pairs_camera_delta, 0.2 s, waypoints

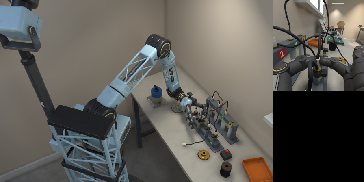R 425 162 1787, 59 60 -54, -80 45 -38, 4, tips 0 -16 157, 30 103 174, 0 11 160, -30 94 177. Base. Camera 1523, -7 -71 -70

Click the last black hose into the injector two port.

position x=+0 y=+4 z=+4 grip=-4 thumb thumb_x=+0 thumb_y=+22 thumb_z=-14 index index_x=+0 index_y=+5 index_z=-3 middle middle_x=+0 middle_y=-34 middle_z=-27 | base forward=+0 left=+0 turn_left=+0.0
